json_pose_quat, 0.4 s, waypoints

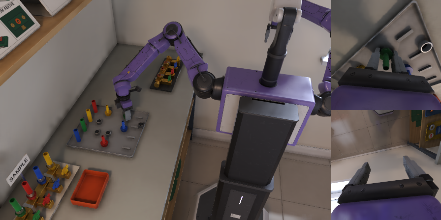R 544 -59 291, 0 0 -100, 0 100 0, 94. L 64 631 22, 0 0 -100, -74 -68 0, 35. Base. Camera -910 156 1046, 71 19 -68, 26 -97 -1
{"right": {"position": [0.544, -0.059, 0.291], "rotation": [0.000, -0.001, -1.000, 0.000], "gripper": 0.094}, "left": {"position": [0.064, 0.631, 0.022], "rotation": [0.001, 0.916, -0.402, 0.002], "gripper": 0.035}, "base": [0.000, 0.000, 0.000]}

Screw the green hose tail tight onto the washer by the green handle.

{"left": {"position": [0.065, 0.631, 0.044], "gripper": 0.000}, "base": [0.001, 0.000, -0.001]}
